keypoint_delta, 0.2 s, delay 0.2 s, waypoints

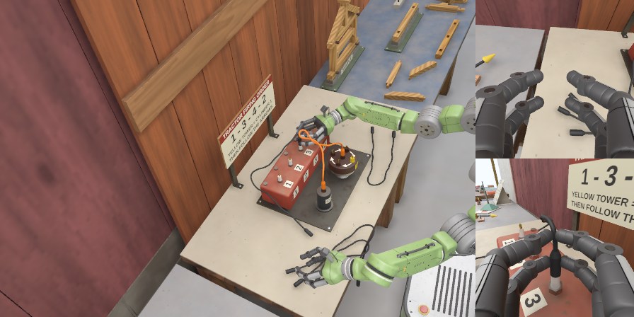R 44 1261 1251, -88 6 -47, -48 -2 88, 2, tips 19 -9 145, 18 9 144, -18 12 145, -18 -12 145. L 3 1231 670, -77 50 38, 45 0 90, 26, tips 18 21 147, 18 -21 147, -18 -21 147, -18 21 147. Base. Camera 1423, -12 73 68, 99 16 0

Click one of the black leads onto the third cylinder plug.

R500500500504504494497503506t500492501i500507501m500504500r500496500 L491515544517519504510518498t500500500i500500500m500500500r500500500 B500500500
